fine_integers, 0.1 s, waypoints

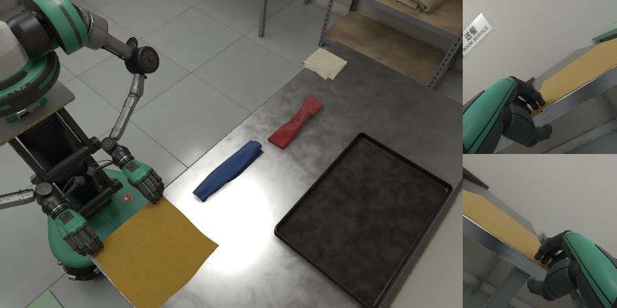R 453 -115 -4, 65 0 -76, 76 0 65, 34, tips 15 24 125, 21 72 126, 4 73 126, -12 70 122, -28 72 109. L 457 100 -4, 65 -3 -76, -76 -1 -65, 33, tips 15 -24 124, 21 -72 126, 4 -73 126, -12 -70 122, -28 -71 109. Base. Camera 1024 -128 1042, -39 42 -82, 74 67 0
45323,-11457,-387,18101,18066,6660,3395,1544,2364,12459,2111,7213,12569,436,7304,12593,-1228,6999,12184,-2755,7162,10927,45664,10018,-393,-18216,18153,-7071,3348,1504,-2400,12449,2144,-7173,12562,449,-7323,12563,-1229,-6987,12163,-2755,-7124,10937,0,0,0

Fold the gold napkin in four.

44906,-11533,-434,17829,17653,6995,2163,1545,3034,12410,2112,6611,12570,436,6653,12591,-1228,6506,12184,-2761,6675,10927,45226,10089,-447,-17851,17698,-7480,2479,1532,-2742,12449,2144,-6579,12563,351,-6862,12576,-1229,-6656,12163,-2753,-6796,10937,-8,-7,-1
